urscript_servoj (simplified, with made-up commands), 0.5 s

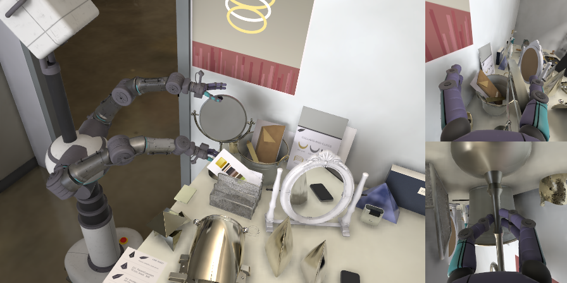R joints 125 -19 22 52 114 18 155, 553 48 79, 86 20 -46, -23 97 0, 5, tips 0 -7 96, 8 9 97, -8 9 97. L joints 148 -7 6 44 -9 -19 102, 543 106 347, 99 -9 -8, -9 -100 0, 83, tips 0 50 96, 8 -49 97, -8 -49 97. Torso joints 213. Camera 609 -1022 1048, -6 77 -64, 99 11 4
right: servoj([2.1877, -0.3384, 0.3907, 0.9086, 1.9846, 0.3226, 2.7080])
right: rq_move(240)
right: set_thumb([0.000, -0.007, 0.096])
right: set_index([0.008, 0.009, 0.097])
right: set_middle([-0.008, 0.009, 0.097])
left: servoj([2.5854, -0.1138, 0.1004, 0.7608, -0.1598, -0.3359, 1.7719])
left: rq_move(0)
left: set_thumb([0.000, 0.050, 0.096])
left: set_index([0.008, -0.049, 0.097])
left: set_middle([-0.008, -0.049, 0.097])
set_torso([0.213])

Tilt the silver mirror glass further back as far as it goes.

right: servoj([2.1862, -0.3383, 0.3914, 0.9067, 1.9847, 0.3232, 2.7063])
right: rq_move(255)
right: set_thumb([0.000, 0.003, 0.092])
right: set_index([0.008, 0.002, 0.094])
right: set_middle([-0.008, 0.002, 0.094])
left: servoj([2.6133, -0.0432, 0.1253, 0.8708, -0.1679, -0.2580, 1.7122])
